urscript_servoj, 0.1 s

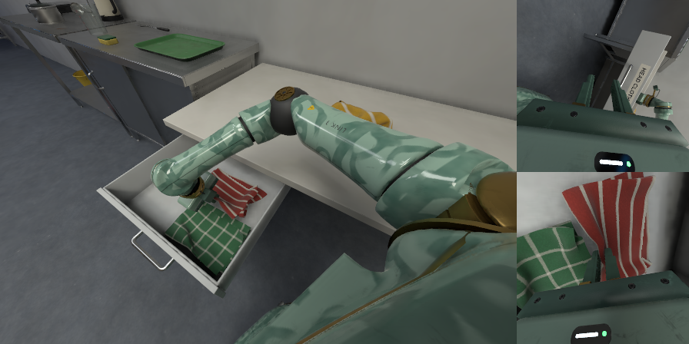R joints 102 12 -111 88 106 -104 -88, 546 -96 699, 14 -34 -93, 35 -86 37, 10. L joints 33 98 -78 123 -112 -25 89, 379 339 703, 62 -57 -54, 40 -37 84, 32. Torso joints 168. Base. Head -35 50. Camera 211 -44 1194, 53 -37 -77, -57 -82 0
servoj([1.7768, 0.2059, -1.9372, 1.5385, 1.8508, -1.8214, -1.5419]) # right
rq_move(232) # right
servoj([0.5702, 1.7073, -1.3637, 2.1511, -1.9607, -0.4315, 1.5462]) # left
rq_move(181) # left
set_torso([0.168])
set_base([0.000, 0.000, 0.0000])
set_head([-0.6092, 0.8724])

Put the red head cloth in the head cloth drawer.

servoj([1.7776, 0.2057, -1.9365, 1.5374, 1.8520, -1.8220, -1.5429]) # right
rq_move(198) # right
set_base([0.000, 0.000, 0.0003])
set_head([-0.6065, 0.8724])
